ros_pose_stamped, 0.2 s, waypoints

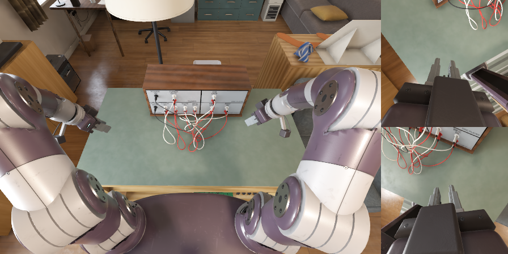R 450 -249 229, 30 25 -92, 54 -84 -5, 24. L 416 339 235, 29 -25 -92, -65 -76 0, 24. Base. Head 0 55. Camera 40 0 791, 56 0 -83, 0 -100 0
right_pose: {position: {x: 0.4496, y: -0.2486, z: 0.2292}, orientation: {x: -0.941, y: -0.271, z: -0.185, w: 0.079}}
right_gripper: {position: 0.0237}
left_pose: {position: {x: 0.4163, y: 0.3388, z: 0.2353}, orientation: {x: 0.920, y: -0.341, z: 0.182, w: 0.068}}
left_gripper: {position: 0.0237}
base: {forward: 0.0000, left: 0.0000, turn_left: 0.000}
head: {pan: -0.001, tilt: 0.961}

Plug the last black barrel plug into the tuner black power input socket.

right_pose: {position: {x: 0.4313, y: -0.3021, z: 0.2289}, orientation: {x: -0.933, y: -0.304, z: -0.180, w: 0.072}}
left_pose: {position: {x: 0.4163, y: 0.3387, z: 0.2353}, orientation: {x: 0.920, y: -0.341, z: 0.182, w: 0.067}}
base: {forward: 0.0000, left: -0.0002, turn_left: 0.000}
